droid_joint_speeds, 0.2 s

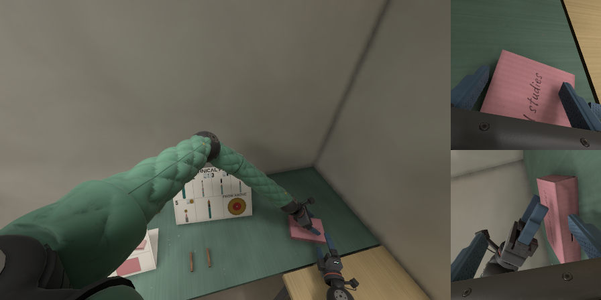R joints -12 43 -34 110 -76 -31 19, 599 -280 86, 98 16 -12, -12 -2 -99, 106. L joints 73 6 -127 77 -6 1 -87, 711 -260 48, 10 -76 -65, -97 -23 12, 92. Torso joints 921. Base. Camera 143 23 910, 73 26 -64, 33 -94 -1

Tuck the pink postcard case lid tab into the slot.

[-0.02, 0.03, 0.00, 0.04, 0.11, 0.00, -0.09, 0.04, 0.03, 0.02, -0.01, 0.05, 0.00, -0.01, 0.01, 0.16, 0.001, 0.000, 0.000, 0.00]
